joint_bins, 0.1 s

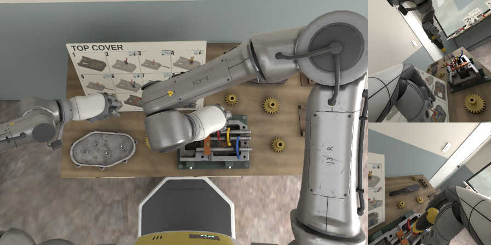R joints 111 28 -101 116 -83 96 -12, 413 -65 275, -3 -5 -100, 42 -91 3, 42, tips 14 22 134, 25 81 135, 7 80 135, -11 44 72. L joints 62 88 -85 136 115 -12 -42, 459 210 195, 7 -33 -94, -30 89 -34, 0, tips 22 -48 87, 19 -51 134, 6 -47 80, -11 -43 72. Torso joints 817. Base. Camera 273 -6 1051, 18 1 -98, -1 -100 -1

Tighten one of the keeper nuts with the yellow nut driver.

128 128 128 128 128 128 128 86 128 129 128 128 127 128 128 126 128 128 128 128 128 128 128 128 128 128 128 0 128 128 128 128 128 128 128 128 128 128 128 128 128 128 128 128
